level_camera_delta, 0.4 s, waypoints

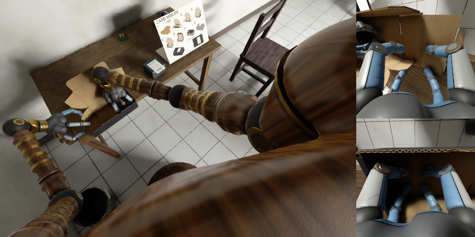R -372 865 505, 2 100 0, -100 2 6, 50, tips 0 -37 177, 33 0 176, 0 32 176, -34 0 176. L -585 842 350, 43 81 40, 6 42 -91, 83, tips 0 50 178, 52 0 179, -1 -53 179, -52 0 179. Base. Camera 1683, 0 91 42, 100 0 0

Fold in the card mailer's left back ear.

R500511499500499502503t500500501i504500501m500503502r498500502 L545500500487501514502t500502501i499500499m501502499r501500499 B499500500
